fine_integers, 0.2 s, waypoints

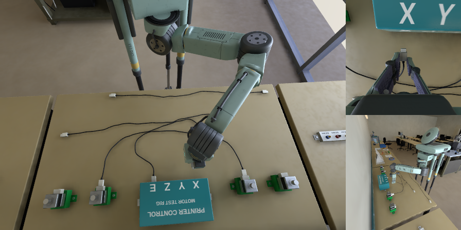R 721 -41 66, 4 -1 -100, -24 -97 0, 16. Base. Camera 791 -156 711, -39 15 -91, 32 95 1
72098,-4051,6594,31123,-3764,604,1578,0,0,0

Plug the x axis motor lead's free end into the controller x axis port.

73953,-4856,5794,31140,-4042,62,0,-2,5,0
